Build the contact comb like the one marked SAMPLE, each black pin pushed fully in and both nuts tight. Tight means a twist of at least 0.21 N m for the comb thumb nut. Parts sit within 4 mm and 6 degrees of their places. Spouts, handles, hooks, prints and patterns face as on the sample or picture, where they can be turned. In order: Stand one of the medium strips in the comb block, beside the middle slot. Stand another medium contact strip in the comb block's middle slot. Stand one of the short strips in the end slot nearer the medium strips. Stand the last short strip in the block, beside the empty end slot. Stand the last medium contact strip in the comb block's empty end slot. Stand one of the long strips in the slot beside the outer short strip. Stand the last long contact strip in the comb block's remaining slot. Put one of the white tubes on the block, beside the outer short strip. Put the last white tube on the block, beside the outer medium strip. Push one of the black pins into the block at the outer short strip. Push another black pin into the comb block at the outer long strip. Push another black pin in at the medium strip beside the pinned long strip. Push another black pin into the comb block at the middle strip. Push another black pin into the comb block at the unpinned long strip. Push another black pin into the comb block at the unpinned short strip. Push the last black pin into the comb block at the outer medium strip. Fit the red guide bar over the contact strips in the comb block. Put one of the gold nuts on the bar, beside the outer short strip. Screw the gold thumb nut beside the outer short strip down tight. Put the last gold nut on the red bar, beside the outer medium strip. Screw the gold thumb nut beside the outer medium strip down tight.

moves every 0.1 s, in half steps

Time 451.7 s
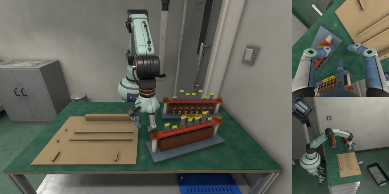C528 R499590362500600501459499591041t500476645i526515647m473516646e487493440

R546502509t500495501
R547502492t500492502
R531502477t500490502
R509502468t500490502
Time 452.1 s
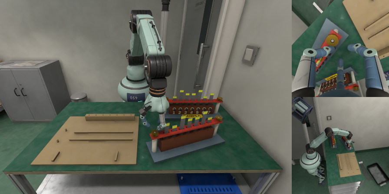C528 R507590361500600501459499591043t500472646i526515647m473516646e491494439

R481502471t500493502
R462500476
R467502487
R485502496t500504499
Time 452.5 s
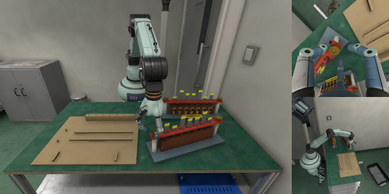C528 R502590356500600501459499591050t500462648i526515647m473516646e489498436

Rt500506499
Rt500507499
R494500501t500508498
R479500506t500509498
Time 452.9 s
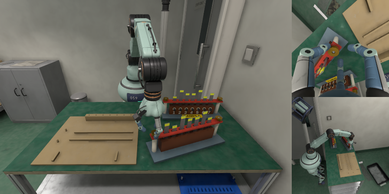C528 R502590356500600501459499591049t500463648i526515647m473516646e489498436

R465500510t500510498
R473498523t500510498
R491498534t500509498
R517498532
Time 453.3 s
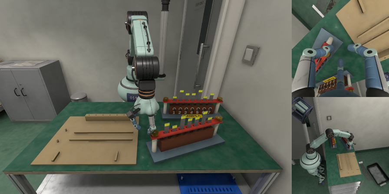C528 R497590360500600501460499591043t500473646i526515647m473516646e486494439

R539500526t500501499
R548502510t500497501
R549502492t500493502
R536502472t500491502
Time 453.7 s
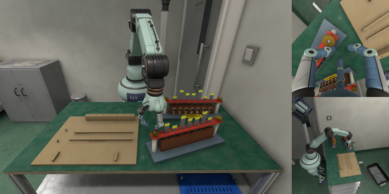C528 R506590363500600501460499591042t500474645i526515647m473516646e491493440

R517502459t500493502
R493502457t500497501
R475502462
R480500477t500501500
